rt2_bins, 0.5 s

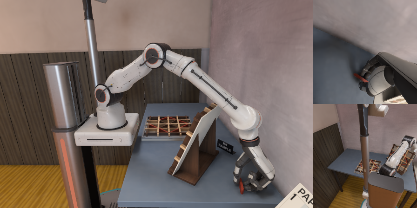R 667 -285 28, -38 10 -92, 89 -22 -39, 19, tips 21 46 176, 34 86 178, 9 87 178, -14 57 93, -30 56 84. Base. Camera 355 -892 554, -5 95 -29, 100 4 -3

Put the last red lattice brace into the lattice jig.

0 128 128 128 128 128 128 245 128 132 128 128 121 128 128 122 128 128 128 128 128 128 128 128 128 128
